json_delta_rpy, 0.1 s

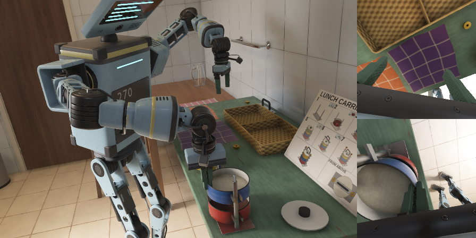R 551 -279 978, 0 1 -100, -80 -60 0, 3. L 366 352 1091, 0 0 -100, 0 -100 0, 110. Base. Camera 881 -938 1482, -49 79 -36, 87 49 -11

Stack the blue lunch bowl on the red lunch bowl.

{"right": {"position": {"x": 0.6, "y": -0.2, "z": -6.8}, "grip": 0.00}}
